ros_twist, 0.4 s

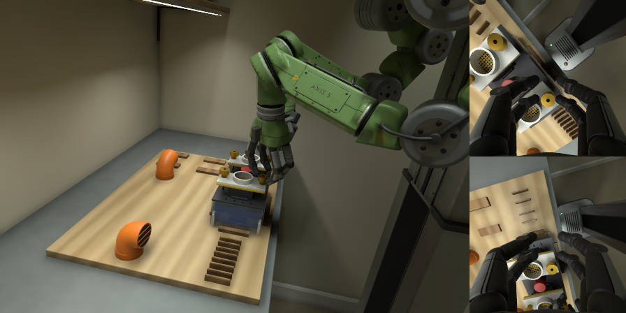R 301 -125 176, -3 -10 -99, -98 22 1, 33, tips 18 -24 147, 18 24 147, -18 25 147, -18 -25 147. L 296 48 155, -10 -18 -98, -75 66 -4, 27, tips 18 21 147, 18 -21 147, -18 -22 146, -18 22 146. Base. Camera 277 735 473, 14 -91 -39, -98 -19 10

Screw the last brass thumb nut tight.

right_twist: {linear: {x: -0.001, y: 0.000, z: 0.000}, angular: {x: 0.00, y: 0.00, z: 0.00}}
right_gripper: {position: 0.032}
right_thumb: {thumb_x: 0.000, thumb_y: 0.000, thumb_z: 0.000}
right_index: {index_x: 0.000, index_y: 0.000, index_z: 0.000}
right_middle: {middle_x: 0.000, middle_y: 0.000, middle_z: 0.000}
right_ring: {ring_x: 0.000, ring_y: 0.000, ring_z: 0.000}
left_twist: {linear: {x: 0.003, y: 0.000, z: 0.002}, angular: {x: 0.01, y: 0.00, z: 0.11}}
left_gripper: {position: 0.027}
left_thumb: {thumb_x: 0.000, thumb_y: 0.000, thumb_z: 0.000}
left_index: {index_x: 0.000, index_y: 0.000, index_z: 0.000}
left_middle: {middle_x: 0.000, middle_y: 0.000, middle_z: 0.000}
left_ring: {ring_x: 0.000, ring_y: 0.000, ring_z: 0.000}
cmd_vel: {linear: {x: 0.000, y: 0.000}, angular: {z: 0.000}}
